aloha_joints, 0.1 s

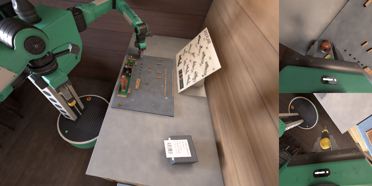R joints 117 60 -78 127 -56 108 4, 375 -255 335, 0 1 -100, 94 -35 -1, 28. L joints 93 81 -104 120 85 -80 -100, 450 423 42, 0 0 -100, 64 -77 0, 52. Torso joints 614. Base. Camera 694 -435 716, -15 57 -81, 95 31 4
[1.626, 1.407, -1.810, 2.099, 1.480, -1.403, -1.753, 0.47, 2.040, 1.049, -1.360, 2.217, -0.980, 1.885, 0.078, 0.26, 0.614, 0.000, 0.000, 0.000]

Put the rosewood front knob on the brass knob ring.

[1.626, 1.409, -1.809, 2.099, 1.481, -1.404, -1.755, 0.11, 2.041, 1.049, -1.360, 2.216, -0.980, 1.885, 0.078, 0.00, 0.614, 0.000, 0.000, 0.000]
